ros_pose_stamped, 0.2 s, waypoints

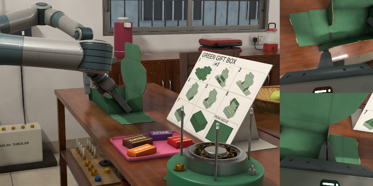R 663 -90 20, 62 2 -79, 3 -100 0, 3. L 552 164 51, 0 -20 -98, 3 -98 20, 0. Camera 175 -1673 439, 32 93 -21, 95 -32 0
right_pose: {position: {x: 0.6634, y: -0.0901, z: 0.0196}, orientation: {x: -0.945, y: -0.013, z: -0.328, w: 0.004}}
right_gripper: {position: 0.0026}
left_pose: {position: {x: 0.5521, y: 0.1639, z: 0.0508}, orientation: {x: 0.995, y: 0.014, z: -0.001, w: 0.103}}
left_gripper: {position: 0.0000}

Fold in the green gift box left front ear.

right_pose: {position: {x: 0.6644, y: -0.0906, z: 0.0062}, orientation: {x: -0.945, y: -0.015, z: -0.327, w: 0.006}}
right_gripper: {position: 0.0000}
left_pose: {position: {x: 0.5904, y: 0.1721, z: 0.0469}, orientation: {x: 0.995, y: 0.014, z: 0.000, w: 0.097}}
left_gripper: {position: 0.0004}
